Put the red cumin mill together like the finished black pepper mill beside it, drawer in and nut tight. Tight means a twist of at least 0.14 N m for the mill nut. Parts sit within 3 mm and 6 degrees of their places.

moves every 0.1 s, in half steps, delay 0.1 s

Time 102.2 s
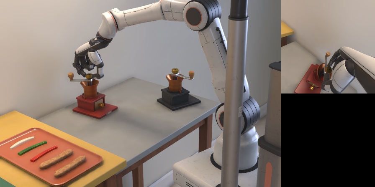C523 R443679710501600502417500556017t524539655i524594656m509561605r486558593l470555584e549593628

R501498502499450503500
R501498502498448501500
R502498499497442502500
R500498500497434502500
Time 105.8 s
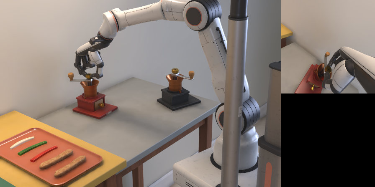C523 R443679710499600499424500565011t524544654i525589656m509563589r486560580l469559572e550593628

R501496495502550499500
R501498495502556499500
R502498496503560498500
R501496495502566496500
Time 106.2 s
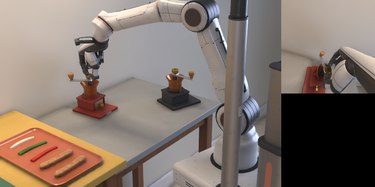C523 R443679710498600500456500590011t524544654i525589656m509564589r486561580l469560572e548593625

R501496495502576496500
R501496495502582496500
R500496496501584497500
R500496496501580497500
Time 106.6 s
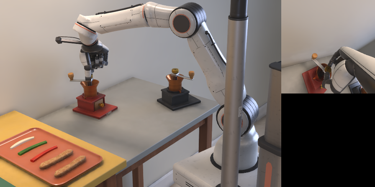C523 R444679709498600500512500599011t525544654i525589656m509564589r486561580l469560572e537598626

R500496496501572497500
R500498496500560496500
R498498497498544497500
R499496498499530498500t500505498i501494497
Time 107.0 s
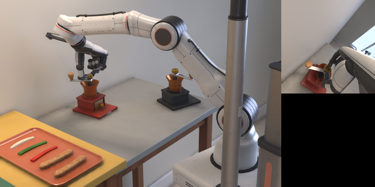C523 R443679709499600501558500581011t525544654i525589657m509564589r486561580l469560572e523610631

R501496497499516498500t500501500i500499500
R501496497499508498500t501499500i500501500
Rt501498500i500501500
R502498499500498500500t501497499i500501499
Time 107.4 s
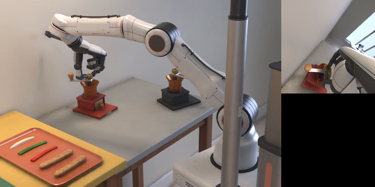C523 R443678709500600501567500574014t524543655i524591657m509564589r486561580l469560572e517616634

R502498499500486500500t500497500i500501499
R502498499500472500500i500502499
R504498500500458500500
R505496501500444500500
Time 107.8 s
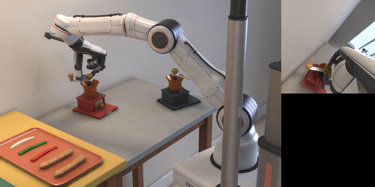C523 R443679709500600500556499583018t525539654i524593656m509564589r486561580l469560572e520613632

R505496501501430502500m500499503r500499502l500499502
R505496501499422503500m500499508r500498506l500500504
R504496500499422503500m500497510r500499504l501498505
R504496502500422504500m500499510r500498509l502497508
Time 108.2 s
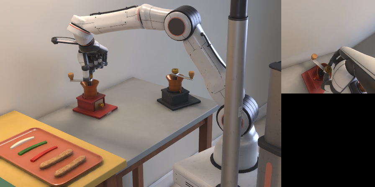C523 R443679709502600500506500600018t525539654i524594656m509562594r486559584l468559576e533600627

R503496501500424504500m500500508l502497505
R504494502500428504500r500499506l501498504
R504496502500436504500m500500503r500500503l500500503
R504496502500444504500r500500502l500500503
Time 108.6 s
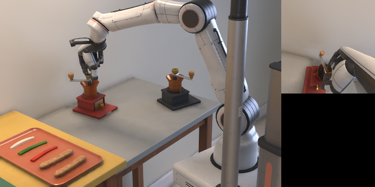C523 R443679709502600501451500587017t525539654i524594656m509562604r486558592l470555582e545594625

R504496502498448504500
R504496502498450504500
R502496503500452504500
R502496503499452503500
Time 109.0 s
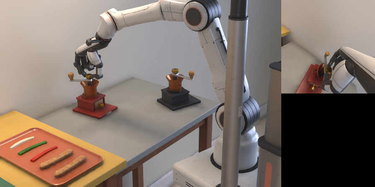C523 R443679710501600501422500563017t525539654i524594656m509561605r486558593l470556585e549593627

R501496502498452504500
R501498502498450504500
R503498501498446501500
R501498502497440502500
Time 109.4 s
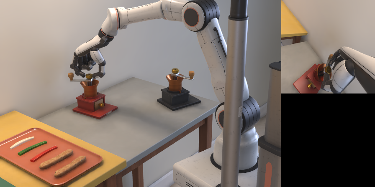C523 R443678710501600502404500529017t525539654i524594656m509561605r486558593l470556585e548595632

R500498500497436502500
R501498502497428502500
R500498500497422499500
R500500500497426499500
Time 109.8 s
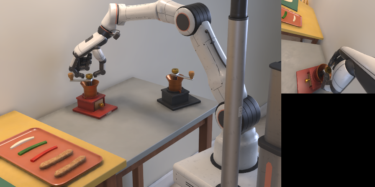C523 R443678710500600502401500487017t525539654i524594656m509561605r486558593l470556585e543602642

R501500497496436500500
R502500499495450499500
R503500501496464498500
R502500499496478498500
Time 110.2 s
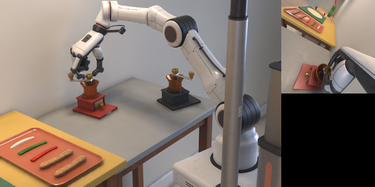C523 R442679710500600502421501439017t525539654i524594656m509561605r486558593l470556585e534615654

hold
R503500498499498498500
hold
hold
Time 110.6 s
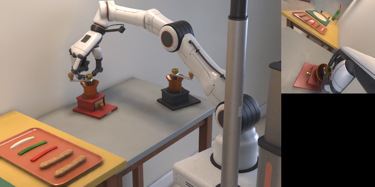C523 R442679710500600501425501434017t525539654i524594656m509561605r486558593l470556585e531621657

Rt500505500i500496500
R502498499500502500500
R502498499500504500500i501496500
R502498499498504501500t500498500i501495500
R502498499500504500500i500499500
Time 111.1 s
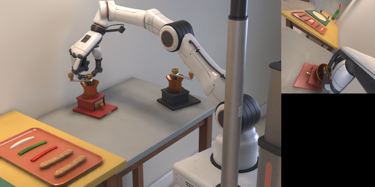C523 R442679710501600501424501435013t525542655i525591656m509561605r486558593l470556585e531620657

R503500498500504500500t500503498i500497498m500500498r500500498l500500498
R503498498501510502500t501508497i501494497m500500495r500500496l501500496
R504498500501522502500t501510497i501493497r500500496l501501496
R504496500500536500500m500500495r500500496l501501496
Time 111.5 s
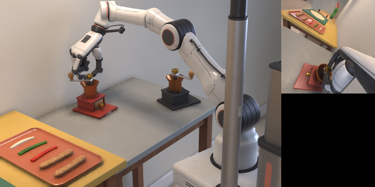C523 R442679710500600501421501439012t524542654i525589656m509561602r486558591l470556583e532618656

R504496500500552500500t501510497i501492497m500500496r500500496l501501496
R504496500503564501500m500500496r500501496
R504496500504576502500t502509497m500500496r500501496l500501497
R503496498504576502500m500500496r500501496l500501497
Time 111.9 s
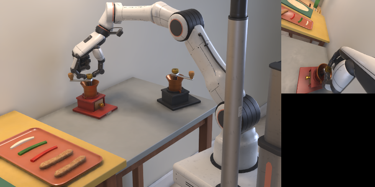C523 R443679710502600500404501471010t523543654i525588656m509561597r486558586l470557578e540606647

R505496497504570502500m500500496r499501496l500501497
R505496497504562502500m500501496r499501497l500501497
R503496498503558501500
R503496498503552501500m500502498r500502498l500501498
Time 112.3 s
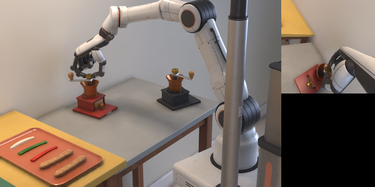C523 R443679710500600500402500518010t524543654i525589656m509562592r486559582l470558574e547596635

R504496495504550500500
R504496495503550498500
R502496496503550498500
R502498496502548499500
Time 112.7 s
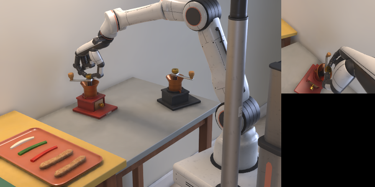C523 R443679710500600500419500559011t524544654i525589656m509564589r486560580l469559572e549593628

R502496496502548499500
R502496496503554498500
R501496495503560498500
R501496495503562498500
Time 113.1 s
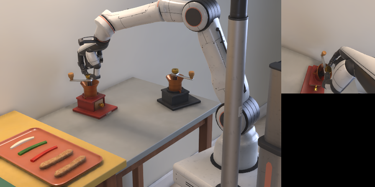C523 R443679710499600499447500585011t524544654i525589656m509564589r486561580l469559572e548593625

R502496496502572496500
R501496495501580497500
R500496496501582497500
R500496496502582496500
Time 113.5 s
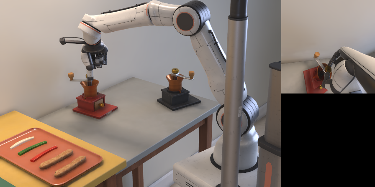C523 R443679709498600500497500600011t524544654i525589656m509564589r486561580l469559572e539597626

R500496496502574496500
R500496496501566497500
R500496496499550498500
R501496497498538497500t502507498i501492497
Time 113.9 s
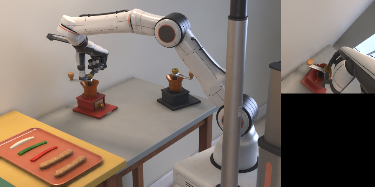C523 R443679709499600501551500586011t524544654i525589656m509564589r486561580l469559572e524608630

R501496497498522497500t501502499i501497499
R501496497499510498500t500499500i500501500
R501496497500506500500
Rt500498500i500501500
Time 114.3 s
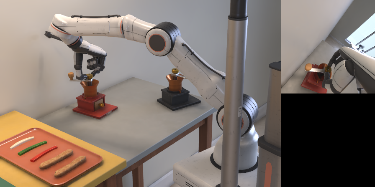C523 R443679709500600501566500575012t524544654i525590657m509564589r486561580l469559572e518616633

R502498499500492500500t500497500i500501499
R504498500500478500500i500502499
R504498500500460500500
R504498500500448500500
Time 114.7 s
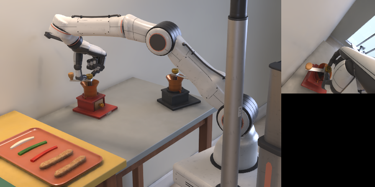C523 R443679709500600501562499578016t524541654i525593656m509564589r486561580l469559572e519614633

R504496502501436502500
R504496502499426503500m500500501r500500501l500500501
R505496501499420503500t500499500m500499507r500497504l500499502
R505496501500422504500m500497510r501497509l500497507
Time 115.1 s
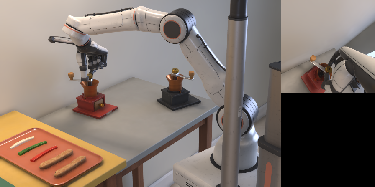C523 R443679709501600500526500596017t524540654i525594656m509564589r486561580l469559572e532602628

R503494501500424504500m500498511r500499506l501498505
R503494501500424504500m499500508r500499504l501498507
R504496502500432504500m499501505r499500503l501499506
R505496504500444504500m500501503l501499505
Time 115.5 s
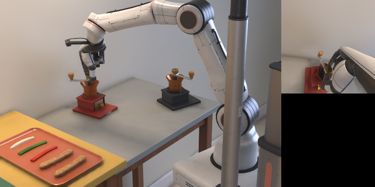C523 R443679709502600500468501595017t524539654i525594656m509561601r486558587l469557578e545594625

R504496502499450505500m500500502r500500503
R504496502498450504500r500500503
R502496503499452503500r500500503l500500501
R501496502499454503500r500500502
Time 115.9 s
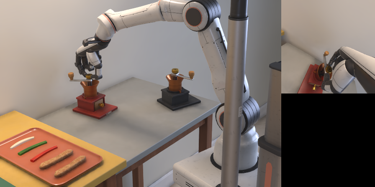C523 R443679709501600501428500569017t524539654i525594656m509562605r486557592l470556584e549593627

R501496502499452503500
R502496503498450504500
R501498502498448504500
R503498501497444502500
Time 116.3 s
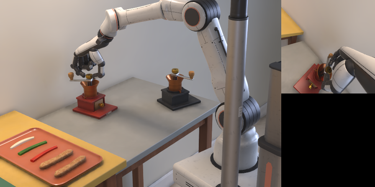C523 R443679710501600502408500539017t524539654i525594656m509562605r486557593l469556585e549595631

R503498501497438502500
R501498502497432502500
R498500501498426501500
R500500500497424499500
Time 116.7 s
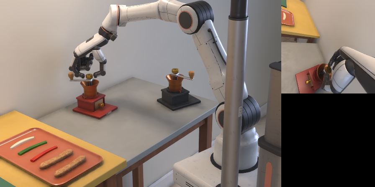C523 R443679710500600502400501493017t524539654i525594656m509562605r486557593l469556585e544600641

R500500500496430500500
R502498499496442500500
R502498499496456498500
R502500499496470498500
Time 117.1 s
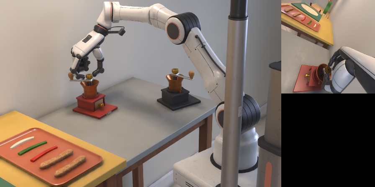C523 R442679710499600502414501449017t524539654i525594656m509562605r486557593l469556585e535613653

R502502499497484499500
hold
R504498500499500498500
hold
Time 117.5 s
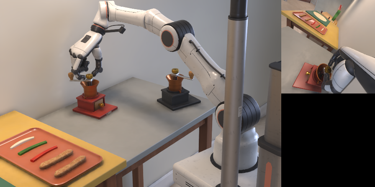C523 R442679710500600501425501434017t524539654i525594656m509562605r486557593l469556585e531620657

hold
R502498499500502500500t500503500i500497500
R502498499500504500500t500505500i500496500
R502498499500504500500i500496500
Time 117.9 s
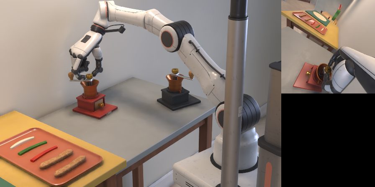C523 R442679710500600501425501434017t524540654i525594656m509562605r486557593l469556585e531621657

R502498499500504500500t500498500i500495500
R502498499500504500500i500495500
R503498498500506500500t500499500i500499500
R503498498500514500500t501504499i501497498m500500499r500500499l501500499
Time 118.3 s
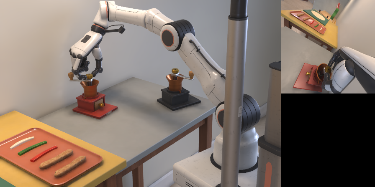C523 R442679710501600501423501437014t524540655i525589657m509561605r486557593l469556585e531620657

R504498500501528502500t501508498i501494497m500500495r500500496l501501496
R504496500501544502500t501510496i501492496
R504496500501556502500t501509497m500500495r500500496l501501496
R504496500501570502500t501510497i501491497m500500496r500500496l501501497
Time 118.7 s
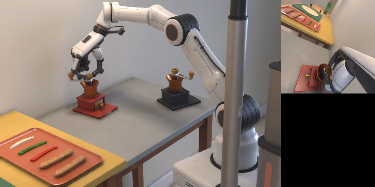C523 R442679710501600500412501453011t524542654i525588656m509562601r486557590l470556581e536612652

R504494500503578501500m500500496r500500496l501501497
R505494497504574502500m500500496r500501496l500501497
R505496497504566502500m500500496r500501496l500500497
R503496498504560500500m500500496r500501496l500501497
